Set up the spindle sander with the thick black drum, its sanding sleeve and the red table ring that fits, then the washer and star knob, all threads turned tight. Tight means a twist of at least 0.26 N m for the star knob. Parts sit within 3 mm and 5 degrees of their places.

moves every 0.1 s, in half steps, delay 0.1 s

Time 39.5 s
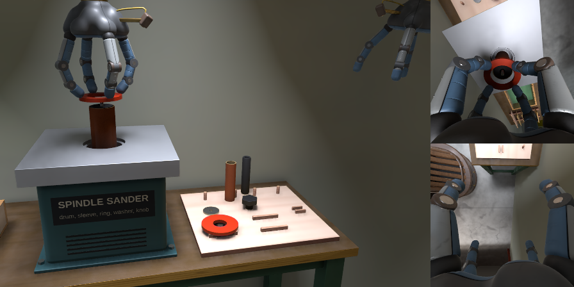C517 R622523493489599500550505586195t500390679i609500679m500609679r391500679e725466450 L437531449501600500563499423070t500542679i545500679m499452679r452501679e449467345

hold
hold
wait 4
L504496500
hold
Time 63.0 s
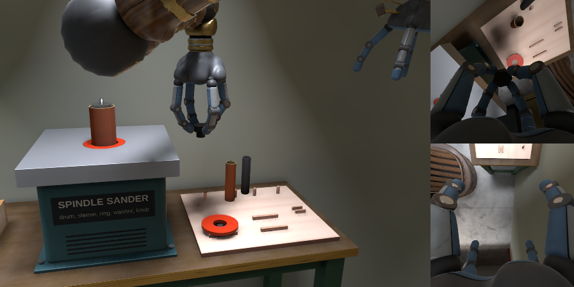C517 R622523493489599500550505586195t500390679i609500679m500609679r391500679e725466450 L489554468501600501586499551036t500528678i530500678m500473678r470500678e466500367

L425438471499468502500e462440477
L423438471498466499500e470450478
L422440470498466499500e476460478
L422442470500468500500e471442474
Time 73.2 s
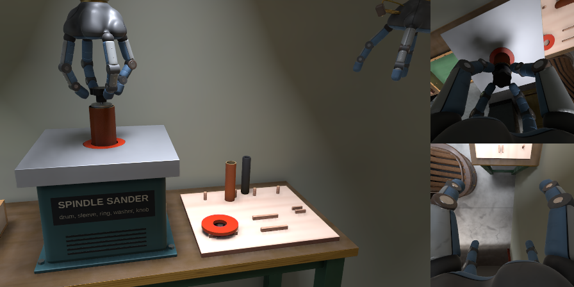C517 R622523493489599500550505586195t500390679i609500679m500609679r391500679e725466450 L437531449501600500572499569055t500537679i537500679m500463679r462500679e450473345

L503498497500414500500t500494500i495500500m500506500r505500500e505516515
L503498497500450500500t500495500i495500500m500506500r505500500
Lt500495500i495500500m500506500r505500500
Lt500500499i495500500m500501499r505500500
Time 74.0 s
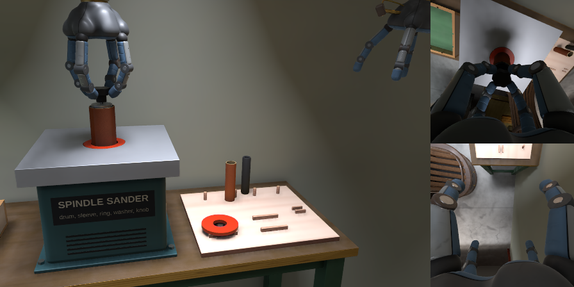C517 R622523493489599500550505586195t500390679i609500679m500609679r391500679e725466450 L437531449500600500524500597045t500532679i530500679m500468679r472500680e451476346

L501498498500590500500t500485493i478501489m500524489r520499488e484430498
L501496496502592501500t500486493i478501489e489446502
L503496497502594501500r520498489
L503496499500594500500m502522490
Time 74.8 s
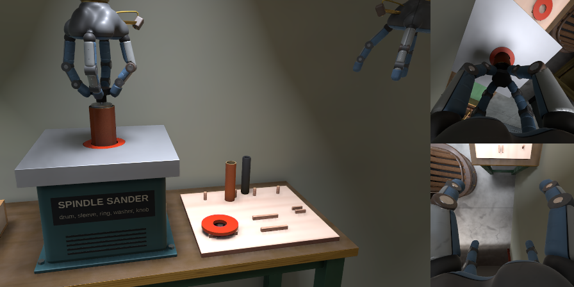C517 R622523493489599500550505586195t500390679i609500679m500609679r391500679e725466450 L437532449500600500600500496040t500529678i528499679m499470679r473502678e448463345

L503496499501594498500e500490506
L503496499502592501500
L503496499502592501500e499488508
L503496499500592500500
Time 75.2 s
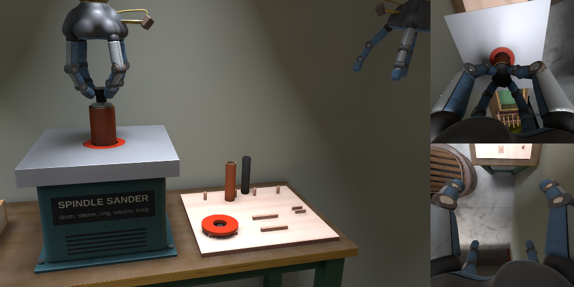C517 R622523493489599500550505586195t500390679i609500679m500609679r391500679e725466450 L436532449500600500572500431040t500529678i528499679m499470679r473502679e448460344

L504496500500594500500
L504496500500594500500e500492511
L505496498500592500500t500485493i479502489m502522489r519496490
L505496498500592500500e499488513
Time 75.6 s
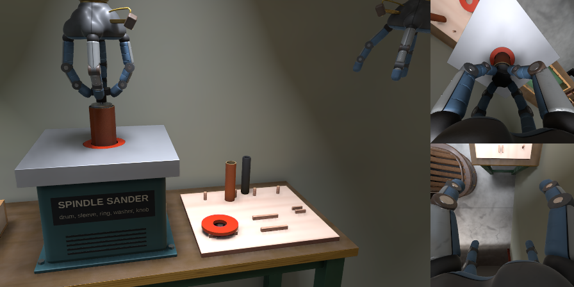C517 R622523493489599500550505586195t500390679i609500679m500609679r391500679e725466450 L436532449501600500509500400040t500529678i528499679m499470679r473502679e448458344

L505496498500594500500
L505496498502594501500
L505496498502592501500e500496511
L505496498500592500500
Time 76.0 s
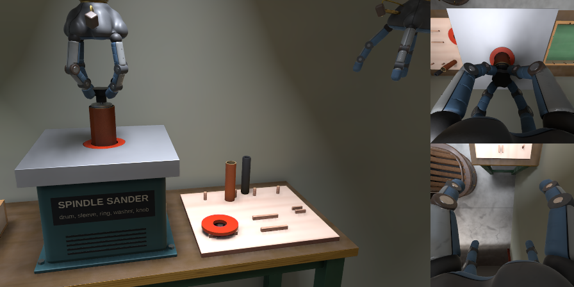C517 R622523493489599500550505586195t500390679i609500679m500609679r391500679e725466450 L436532449500600500441500419040t500529678i528499679m499470679r473501679e447457344

L505496498500594500500e500490511
L505496498500594500500
L505496498502592501500e500496511
L503496497502592501500
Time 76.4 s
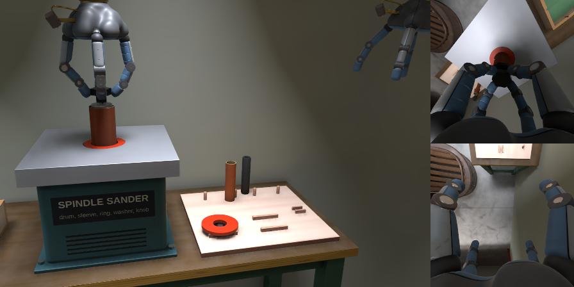C517 R622523493489599500550505586195t500390679i609500679m500609679r391500679e725466450 L436532449501600500402500478040t500529678i528499679m499470679r473501679e447455345

L503496497500594500500e501498509
L503496497500594500500i479503489m502523488r518495490
L503496497502592501500e500492506
L503496497502592501500
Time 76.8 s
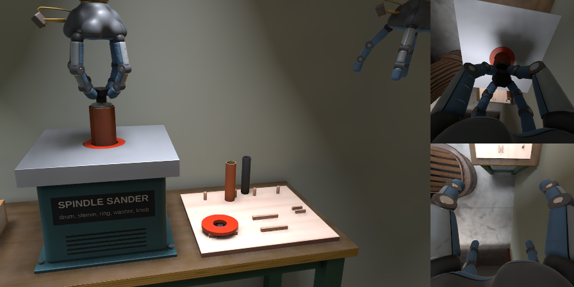C517 R622523493489599500550505586195t500390679i609500679m500609679r391500679e725466450 L437532449501600500417501555040t500529678i528499679m500470679r473501678e447453345

L503496497500594500500
L503496497500588500500t499488495i483502492m501519491r515497493e501498509
L503496497502556501500t500495498i493501497m500507497r506499498
Lt500501500i501500500m500499500r499500500
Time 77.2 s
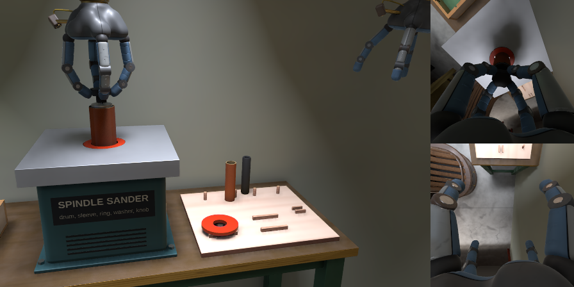C517 R622523493489599500550505586195t500390679i609500679m500609679r391500679e725466450 L437532449500600500464500593040t500529678i528499679m500470679r473501678e447452345

L501496496500500500500t500501500i501500500m500499500r499500500
L501498496500492500500t500502500i501500500m500498500r498499500
L503498499500460500500t500502499i502500499r498499499
L503498499500426500500t500505499i506500499m500495499r494499499e501502509
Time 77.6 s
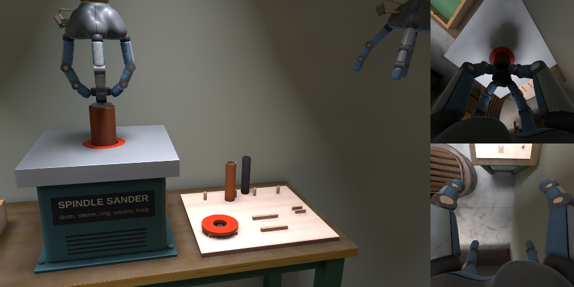C517 R622523493489599500550505586195t500390679i609500679m500609679r391500679e725466450 L437532449500600500469500595044t500532679i531499679m500468679r471501679e447452344

L503498497500410500500t500506500i507500500m500495500r493500500
L503496497500408500500t500504500
L503496499500408500500m500498500e501506513
L503498499500408500500r498499500
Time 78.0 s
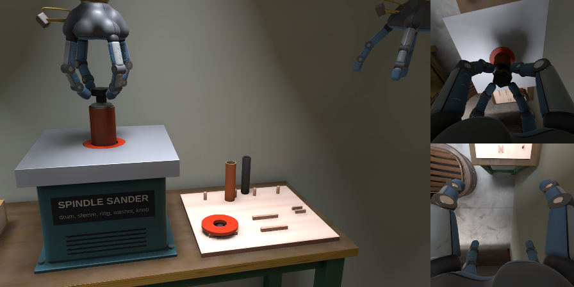C517 R622523493489599500550505586195t500390679i609500679m500609679r391500679e725466450 L437532449500600500419500559055t500537679i537500679m500463679r464501679e447454344

L503498499500408500500e502506507
L503498497500408500500
L501496496500408500500e501504509
L501496496500408500500
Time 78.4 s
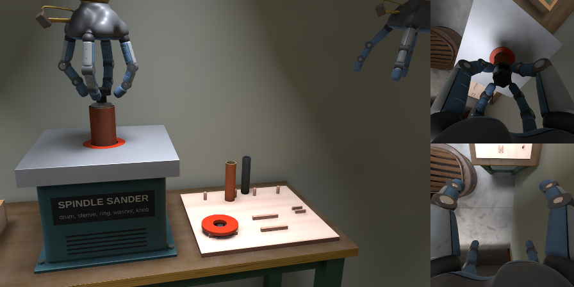C517 R622523493489599500550505586195t500390679i609500679m500609679r391500679e725466450 L437532449500600500400500491055t500537678i537500679m500463679r463500679e447455344

L503496499500408500500e501506513
L503498499500410500500
L503498497500410500500e501510513
L503498497501408498500
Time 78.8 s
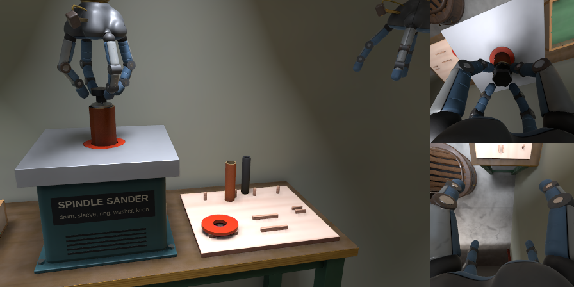C517 R622523493489599500550505586195t500390679i609500679m500609679r391500679e725466450 L437532449500600500430500428055t500537678i537500679m500463679r462500679e447456344

L503498499501408498500e502508507
L503498499498408499500
L503496499498408499500e502506511
L503498497500408500500
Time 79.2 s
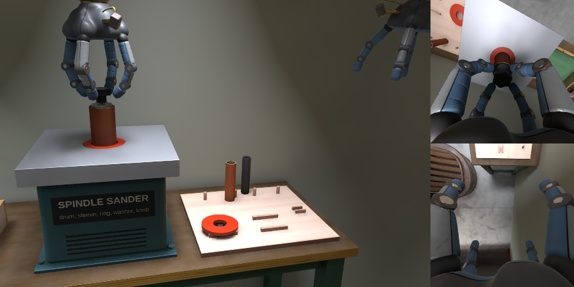C517 R622523493489599500550505586195t500390679i609500679m500609679r391500679e725466450 L437532449501600500494500400055t500537678i537500679m500463679r462500679e448458345

L501496496500408500500e502510507
L503498497500408500500
L503498499500408500500e502510511
L503498499500408500500
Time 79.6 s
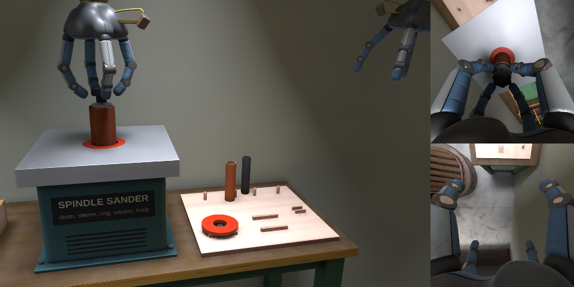C517 R622523493489599500550505586195t500390679i609500679m500609679r391500679e725466450 L437532449500600500561500421055t500537678i537500679m500463679r462500679e448460344

L503496497500408500500e502512511
L503498497500410500500
L501496496500410500500e502512511
L503498497500408500500
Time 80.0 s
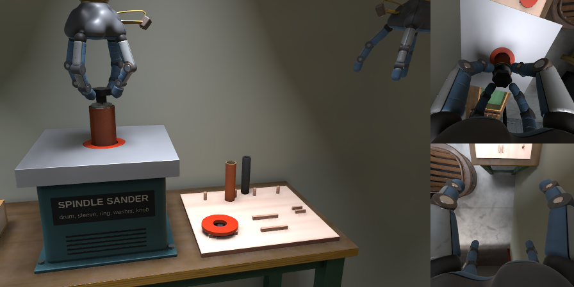C517 R622523493489599500550505586195t500390679i609500679m500609679r391500679e725466450 L437532449500600500598500480055t500537678i537500679m500463679r462500679e448462344

L503498499500408500500e503510510
L503498499500408500500
L503496497499408502500e503512510
L503498497500408500500t500498501i497500500m500503500r503500500
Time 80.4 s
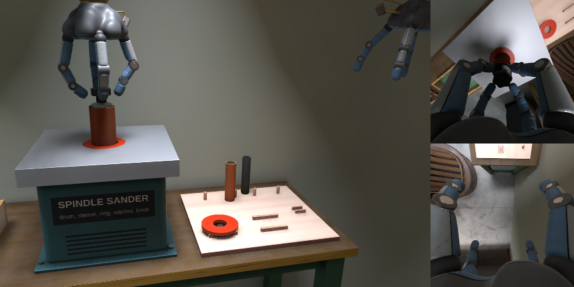C517 R622523493489599500550505586195t500390679i609500679m500609679r391500679e725466450 L436532449501600500587499549055t500537678i537500679m500463679r462500679e449465345

L503498499500408500500t500496501i495500500m500505500r505500500e503514508
L503498497500410500500t500496500i494500500
L503496497500436500500t500494500i494500500m500505500r505500500
L503498499500474500500t500494500i494500500m500505500r505500500
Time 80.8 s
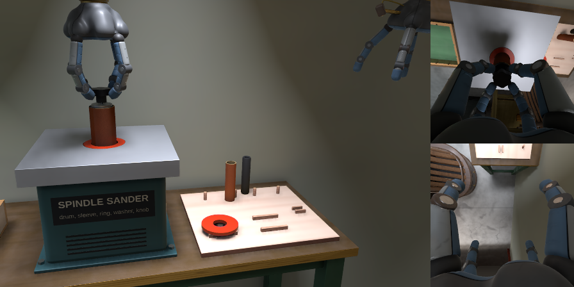C517 R622523493489599500550505586195t500390679i609500679m500609679r391500679e725466450 L437532449500600500535500594048t500534679i534500679m500466679r466500679e449468345

L503498499t500495500i499500500m500505500r505500500
Lt500494500i500500499m500505500r500501500
L503498497500502500500t500497499i494500498m500503499r504500499
L503498497500530500500t500493496i485500494m500511495r512500495e496476505
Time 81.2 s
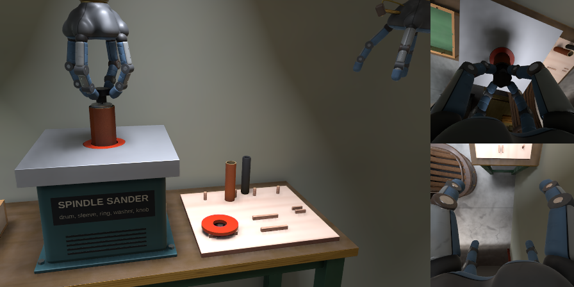C517 R622523493489599500550505586195t500390679i609500679m500609679r391500679e725466450 L437532449501600500524500597039t500529680i532500680m500470680r469500679e450469345

L503498497500568500500t500488493i478500490m500518490r519500491e494466504
L503498497500588500500t500486492i477500489m501521489r521500489
L503496497502592501500e498486506
L503496497502592501500
